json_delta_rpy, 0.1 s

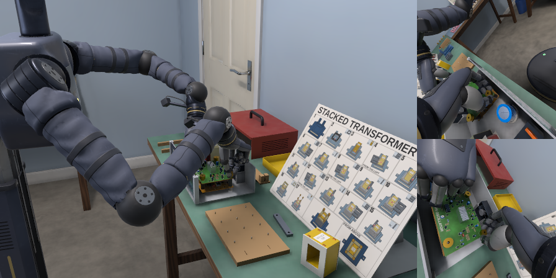R 544 -110 891, 0 -1 -100, 71 70 -1, 8, tips 13 34 123, 24 58 124, 5 56 124, -10 41 58, -22 41 52. L 449 8 891, 0 1 -100, 26 97 1, 8, tips 16 -35 124, 24 -58 125, 6 -58 124, -10 -41 57, -21 -40 52. Base. Camera 244 -1076 1397, 22 90 -37, 97 -24 -2

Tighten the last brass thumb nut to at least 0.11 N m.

{"right": {"position": {"x": 0.2, "y": -0.2, "z": 0.4}, "rotation": {"roll": 0.1, "pitch": -0.2, "yaw": -6.9}, "grip": 0.00, "ring": {"ring_x": 0.1, "ring_y": 0.7, "ring_z": -1.0}}, "left": {"rotation": {"roll": -0.2, "pitch": 0.0, "yaw": -6.8}, "grip": 0.00, "thumb": {"thumb_x": -0.8, "thumb_y": 0.7, "thumb_z": 1.2}}}
